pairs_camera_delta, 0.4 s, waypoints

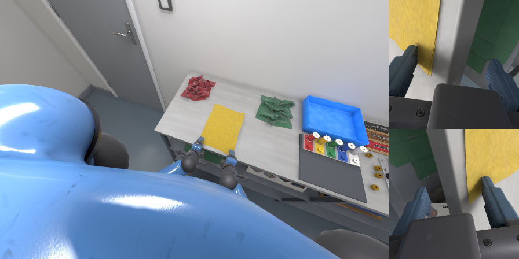R 202 163 773, 26 -26 93, 25 -91 -32, 70. L 30 101 816, 26 -26 93, -26 91 32, 93. Base. Camera 1564, 0 -47 -88

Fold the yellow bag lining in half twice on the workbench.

R: position x=-8 y=+19 z=-8 rotation rx=-0.1 ry=-0.1 rz=+0.0 | L: position x=-11 y=+29 z=-13 rotation rx=-0.1 ry=+0.0 rz=+0.0 | base forward=+0 left=+0 turn_left=+0.0
